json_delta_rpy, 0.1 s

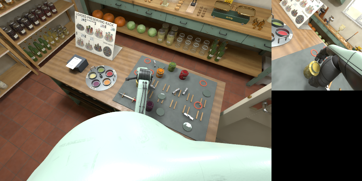R 601 -203 80, 0 1 -100, 94 -33 0, 67, tips 20 14 149, 30 100 150, 8 99 150, -13 48 79. Head -17 60. Camera 94 -19 869, 48 -14 -87, -29 -96 0

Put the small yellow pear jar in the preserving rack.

{"arm": {"position": {"x": 0.2, "y": 0.4, "z": -2.9}, "grip": 0.56, "thumb": {"thumb_x": 0.0, "thumb_y": -3.5, "thumb_z": 0.0}, "index": {"index_x": 0.0, "index_y": 1.6, "index_z": 0.0}, "middle": {"middle_x": 0.0, "middle_y": 1.5, "middle_z": 0.0}, "ring": {"ring_x": 0.0, "ring_y": 0.0, "ring_z": 1.8}}}
